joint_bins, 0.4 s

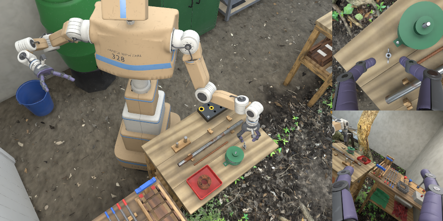R joints -19 48 54 130 -63 39 133, 306 -294 447, 48 87 -7, 80 -41 43, 126, tips 0 -74 146, 0 74 147. L joints 20 18 66 83 -12 -97 44, 279 661 105, 21 10 -97, 19 -98 -6, 45, tips 0 31 146, 0 -31 146. Torso joints 615. Base. Camera 999 346 1500, -51 -10 -85, -17 99 -1

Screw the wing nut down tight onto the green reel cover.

128 128 128 128 128 128 128 255 128 128 128 128 128 128 130 157 99 66 121 135 119 91 128 128 128 128 128 128 128 128 128 128
